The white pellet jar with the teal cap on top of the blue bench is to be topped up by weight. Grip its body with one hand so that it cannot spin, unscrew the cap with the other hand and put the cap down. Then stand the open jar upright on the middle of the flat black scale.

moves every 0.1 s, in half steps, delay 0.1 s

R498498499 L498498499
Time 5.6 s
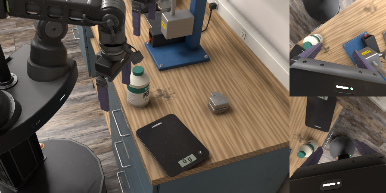C544 R481670421500600500456500410110e396597419 L501670512500600500545500590110e418594528

R497500501499498497500 L498498499500504500500
R497504503498494495500 L496498501500508500500
R497510508496490492500 L496498501500514500500
R500514513496484488500 L496498499500520500495
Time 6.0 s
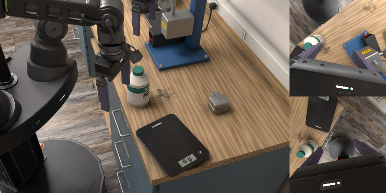C544 R481671422502600499458500409110e395597419 L501670512500600500548500587110e419594528

R501518515494478481500 L498500499500528500500
R500522517493476478500 L498498499501536498497
R502522520493474477500 L496498499501544498500
R502522520495472477500 L496498499500550500496
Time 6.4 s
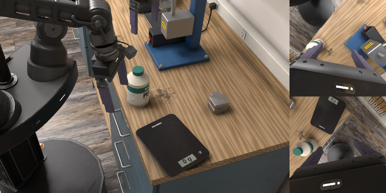C544 R482677426519598495477500403110e387595416 L501670512500600500571500570102e418594529

R501522522498472476500 L498498499500554500500
R503522522498474476500 L497498501500554500497
R502522524498474476500 L496498501500554500500
R500522523500474477500 L498498499500552500497
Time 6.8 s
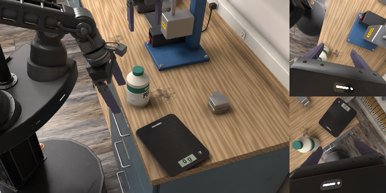C544 R483682431537593499497500400110e380594412 L501670512500600500594500535095e419595530

R500522523502474475500 L498500499500554500500
R502522524502474475500 L498500499500554500496
R500522523504472476500 L496498499500554500500
R500520525506472477500 L498498499500554500497
